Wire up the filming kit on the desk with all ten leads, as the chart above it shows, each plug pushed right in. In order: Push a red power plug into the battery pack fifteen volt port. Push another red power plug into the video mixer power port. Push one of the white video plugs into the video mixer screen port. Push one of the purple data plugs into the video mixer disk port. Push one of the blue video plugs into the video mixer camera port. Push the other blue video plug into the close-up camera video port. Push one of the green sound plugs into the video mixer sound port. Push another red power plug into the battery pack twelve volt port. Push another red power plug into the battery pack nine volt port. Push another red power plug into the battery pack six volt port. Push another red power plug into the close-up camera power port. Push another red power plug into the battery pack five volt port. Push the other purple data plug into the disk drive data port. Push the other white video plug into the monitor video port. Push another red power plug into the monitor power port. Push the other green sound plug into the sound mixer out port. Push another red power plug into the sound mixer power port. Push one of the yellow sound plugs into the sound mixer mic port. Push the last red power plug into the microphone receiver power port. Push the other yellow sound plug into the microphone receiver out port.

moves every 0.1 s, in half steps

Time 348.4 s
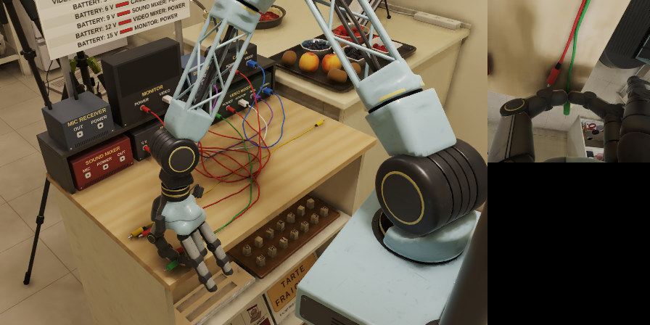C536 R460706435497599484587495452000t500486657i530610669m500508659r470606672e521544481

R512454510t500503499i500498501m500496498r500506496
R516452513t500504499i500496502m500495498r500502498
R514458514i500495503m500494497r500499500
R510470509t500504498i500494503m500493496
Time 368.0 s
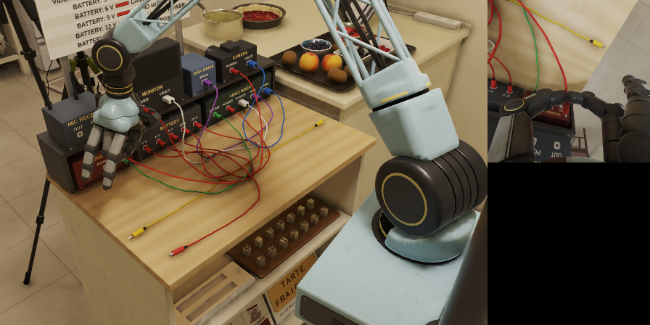C536 R423671488490599500459496409000t500485658i530603672m500506661r470601673e522536471

R473564537500540500500i500494503r500496502
R475568537500540500500
R479570535500538500500r500497502
R482570532502526499500
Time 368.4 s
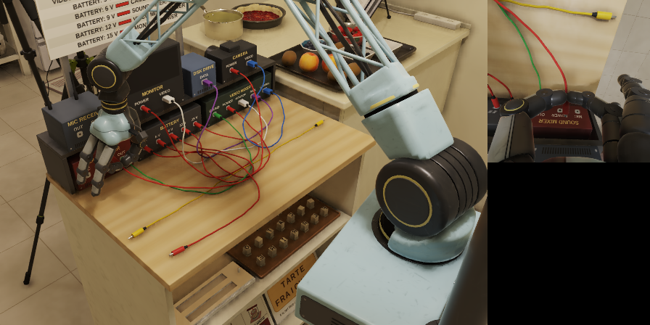C536 R417685496492600502432496427000t500485658i530596676m500506661r470596675e512545474

R484570531502512499500
R488558526
R490542521
R492524514
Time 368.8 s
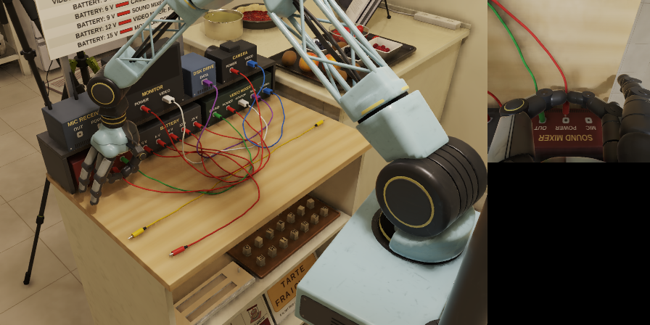C536 R414697502492600503428497431000t500485658i530596676m500506661r470595676e505554477

R496516508t500507496i500498501m500489493r500499500
R499508504t500504498m500493496
R501502502
hold
